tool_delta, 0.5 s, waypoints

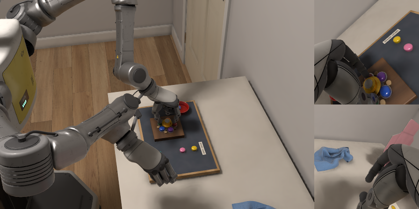R 9 925 695, 35 94 -6, 67 -29 -68, 10, tips 17 32 122, 18 70 124, 7 46 80, -11 43 71. L 18 1017 1026, 0 100 0, -100 0 -4, 20, tips 14 -25 134, 16 -76 135, 7 -47 80, -11 -44 71. Base. Camera 1082, -1 68 74, 100 2 0

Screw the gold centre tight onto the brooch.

R500500500501500500501t500500500i500500500m500500500r500500500 L500498500500500500489t501492500i500508500m500500500r500500500 B500500500
